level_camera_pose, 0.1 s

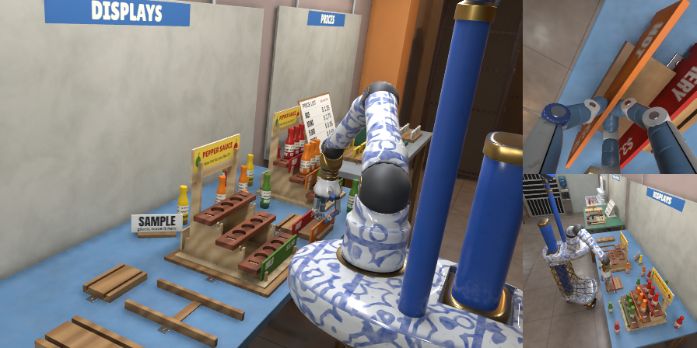R 268 655 1531, 0 100 0, -89 0 46, 1, tips 0 -11 146, 4 5 145, -6 5 145. Base. Camera 715, 3 32 95, 100 -9 0
R567664633500600500411500546001t500500500i500500500m500500500 B500500500

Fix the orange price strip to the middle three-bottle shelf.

R567661633500600500411500546029t500526482i472482473m528483474
